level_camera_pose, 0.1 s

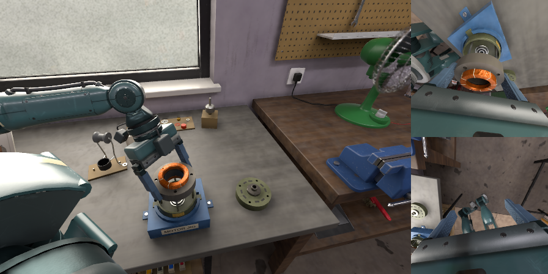R 395 242 37, 0 100 0, 57 0 -82, 110. L -77 346 283, 36 90 -24, 55 0 83, 96. Base. Camera 475, 0 61 79, 100 0 0
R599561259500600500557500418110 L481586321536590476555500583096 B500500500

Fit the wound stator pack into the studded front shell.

L481588321536590476555500583086
